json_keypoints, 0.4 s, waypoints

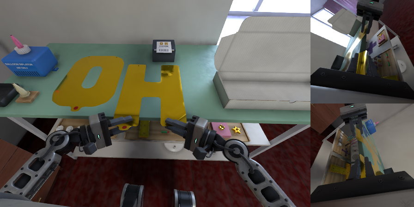R 358 -16 2, 44 88 -18, 34 3 94, 15. L 350 128 -1, 53 -83 -17, -34 -2 -94, 24. Base. Camera 116 8 405, 63 7 -77, 10 -99 0
{"right": {"points": [305.6, -122.2, 23.9, 351.9, -16.9, -14.6, 363.8, -15.9, 18.3]}, "left": {"points": [286.4, 227.9, 19.7, 342.1, 127.5, -21.6, 357.0, 128.4, 19.6]}, "base": [0.0, 0.0, 0.000]}

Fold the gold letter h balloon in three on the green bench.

{"right": {"points": [305.9, -122.9, 27.6, 354.8, -17.5, -3.9, 361.5, -16.9, 14.9]}, "left": {"points": [285.8, 228.3, 27.4, 345.7, 128.3, -2.9, 352.5, 128.7, 16.0]}, "base": [0.1, 0.1, 0.000]}
